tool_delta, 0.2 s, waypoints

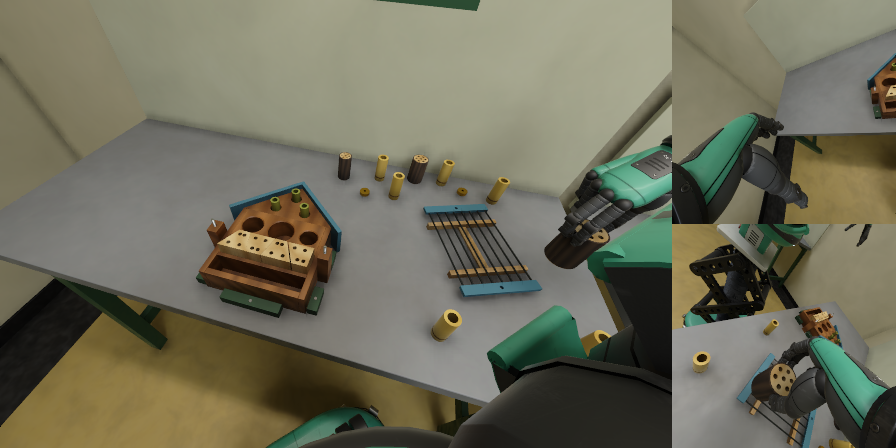R 423 310 280, 0 100 1, -97 0 -26, 46, tips 15 17 124, 24 78 126, 6 78 125, -10 42 56, -22 42 51. L -464 106 89, 0 100 0, 32 0 -95, 96, tips 15 12 123, 21 -106 124, 4 -106 125, -13 -107 122, -28 -104 102. Base. Head -28 43. Camera 503, 3 74 67, 100 -5 0

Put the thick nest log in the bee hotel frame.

R471561500499500500485t501515497i499492499m500491498r500500501l500500500 L500500500 B500500500
